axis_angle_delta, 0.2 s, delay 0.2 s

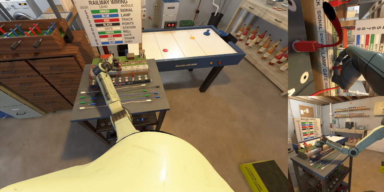R 771 356 72, 56 -52 -64, 75 64 14, 0, tips 21 43 127, 27 69 131, 8 53 79, -13 51 70. Base. Camera 100 14 668, 57 12 -81, 20 -98 0

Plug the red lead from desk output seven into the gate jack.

position: 0.0 0.0 -0.6; rotation: -0.64 0.75 0.16 0.4; gripper: 1.3; thumb: 0.2 -1.0 0.2; index: -0.4 0.9 -0.1; middle: 0.0 -0.2 1.0; ring: 0.0 -0.2 1.0
base: 0.0 0.0 0.0
